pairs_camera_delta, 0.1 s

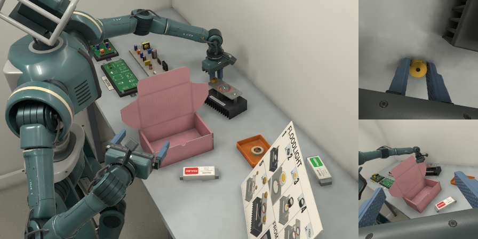R -91 54 1365, 32 -50 80, 94 25 -22, 110. L 156 -154 2218, 8 80 60, -78 42 -46, 26. Base. Camera 1267, -7 -79 -61

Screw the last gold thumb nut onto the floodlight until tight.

L: position x=-6 y=-14 z=-18 rotation rx=-0.2 ry=-2.4 rz=-1.8 grip=-26 | base forward=+0 left=+0 turn_left=+0.0
